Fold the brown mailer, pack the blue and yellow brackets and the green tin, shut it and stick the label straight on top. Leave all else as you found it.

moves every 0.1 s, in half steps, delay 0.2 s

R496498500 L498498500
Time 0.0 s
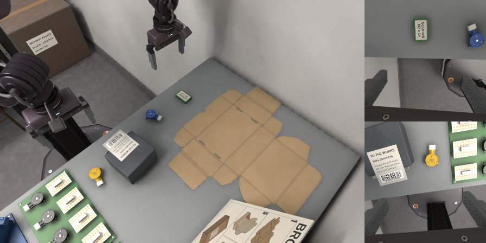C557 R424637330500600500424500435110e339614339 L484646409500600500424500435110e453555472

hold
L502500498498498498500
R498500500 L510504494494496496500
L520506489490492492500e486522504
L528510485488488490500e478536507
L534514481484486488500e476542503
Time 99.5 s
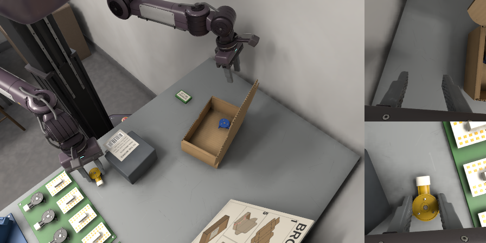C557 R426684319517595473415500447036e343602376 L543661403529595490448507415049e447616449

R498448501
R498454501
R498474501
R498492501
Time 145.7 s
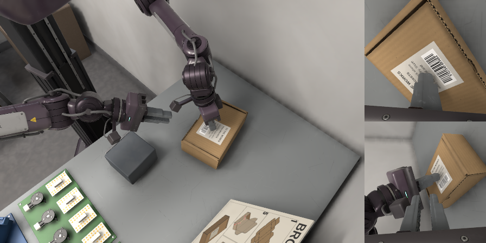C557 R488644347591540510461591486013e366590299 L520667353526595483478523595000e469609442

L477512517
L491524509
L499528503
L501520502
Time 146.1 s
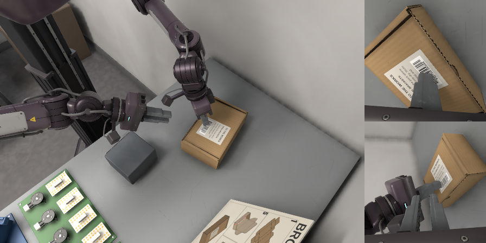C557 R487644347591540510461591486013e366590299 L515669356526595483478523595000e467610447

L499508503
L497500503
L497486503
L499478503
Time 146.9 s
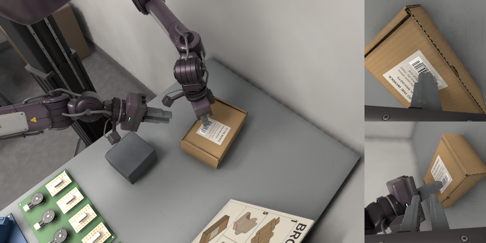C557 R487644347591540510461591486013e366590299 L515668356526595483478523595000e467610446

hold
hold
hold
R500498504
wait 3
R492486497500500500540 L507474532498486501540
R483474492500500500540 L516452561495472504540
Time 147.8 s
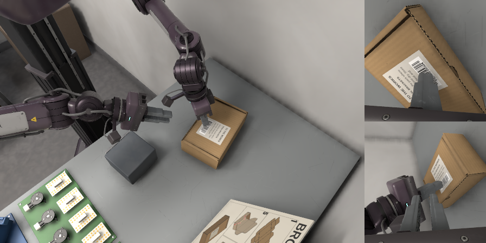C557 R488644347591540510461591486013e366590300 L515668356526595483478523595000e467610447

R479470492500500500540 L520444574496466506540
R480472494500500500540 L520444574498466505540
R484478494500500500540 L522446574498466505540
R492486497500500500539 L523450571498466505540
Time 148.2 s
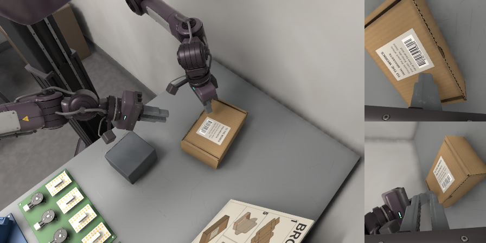C557 R484638345591540510461591487021e362585297 L519657370526596487456524586016e457614450

R497494499 L517458558498472505529
L511470543499480503500
R499498503 L504484524500488500500
hold
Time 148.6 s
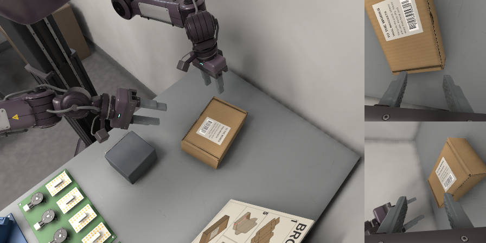C557 R483637344591540510461591487058e361584296 L523648382525596490439524576059e449615447

hold
L501498502
hold
hold
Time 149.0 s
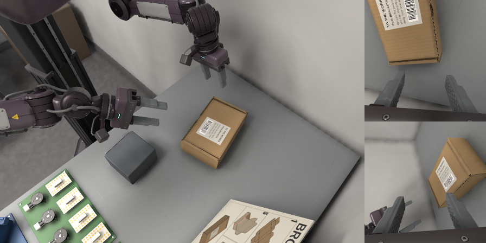C557 R483637344591540510461591487060e361584296 L524647384526596491437524574059e449615447

hold
hold
hold
hold
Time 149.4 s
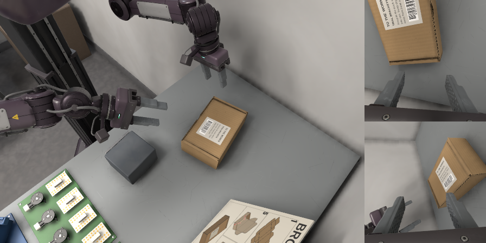C557 R483637344591540510461591487060e361584296 L524647383526596491437524574059e449615447

hold
hold
hold
hold
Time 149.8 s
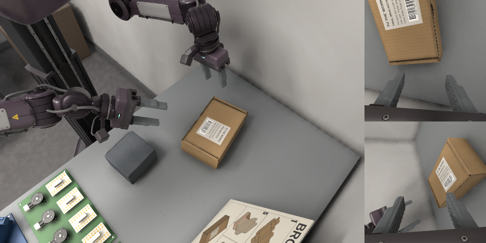C557 R483637344591540510461591487060e361584296 L524647383526596491437524574059e449615447

done
